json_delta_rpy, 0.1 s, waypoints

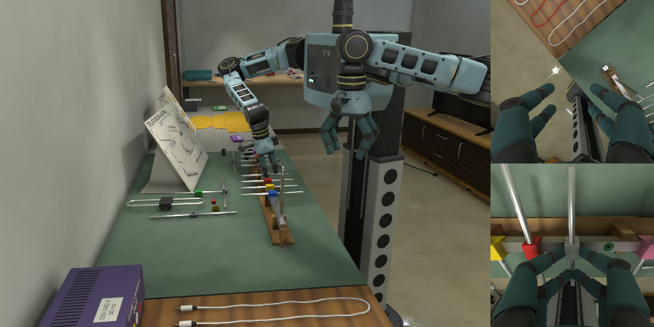R 247 -103 79, -23 6 -97, -28 -96 0, 15, tips 18 -16 130, 19 16 131, -19 7 128, -19 -6 128. L 294 409 313, -2 1 -100, 56 -83 -1, 50, tips 19 33 131, 19 -33 131, -19 -33 131, -19 33 131. Base. Camera 817 1126 579, -34 -88 -33, -93 36 -1

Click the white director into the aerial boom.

{"right": {"position": {"x": -0.7, "y": -1.9, "z": 6.0}, "rotation": {"roll": 0.6, "pitch": -0.1, "yaw": -0.8}, "grip": 0.22, "thumb": {"thumb_x": 0.0, "thumb_y": -3.5, "thumb_z": 0.0}, "index": {"index_x": 0.0, "index_y": 5.4, "index_z": 0.0}, "middle": {"middle_x": 0.0, "middle_y": 3.5, "middle_z": -0.1}, "ring": {"ring_x": 0.0, "ring_y": -3.5, "ring_z": -0.1}}, "left": {"position": {"x": 0.3, "y": -0.9, "z": 0.1}, "rotation": {"roll": 0.1, "pitch": -0.2, "yaw": -0.1}, "thumb": {"thumb_x": 0.0, "thumb_y": 0.5, "thumb_z": 0.1}, "index": {"index_x": 0.0, "index_y": -0.7, "index_z": -0.4}, "middle": {"middle_x": 0.0, "middle_y": 0.4, "middle_z": -0.2}, "ring": {"ring_x": 0.0, "ring_y": -0.4, "ring_z": 0.1}}, "base": {"forward": -0.1, "left": -0.1, "turn_left": 0.0}}
